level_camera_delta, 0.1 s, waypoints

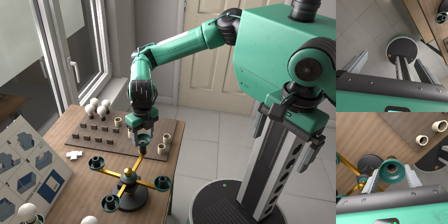R -68 656 703, 0 100 0, 75 0 66, 57. L 260 397 407, 0 100 0, -54 0 84, 110. Base. Camera 840, 2 60 80, 100 -4 0

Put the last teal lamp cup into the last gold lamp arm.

R500510500501499501496 L500500500500500500500 B500500500
